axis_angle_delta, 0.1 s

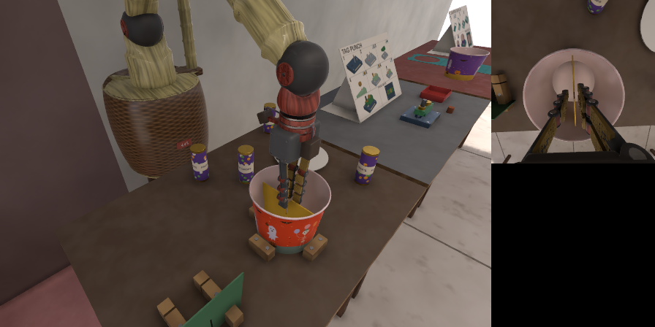R 729 -4 116, 0 0 -100, -8 100 0, 20. Camera 1015 -343 528, -64 49 -59, 62 78 -2

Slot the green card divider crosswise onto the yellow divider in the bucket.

position: 0.0 0.0 3.7; rotation: -0.10 0.11 -0.99 0.5; gripper: 2.3
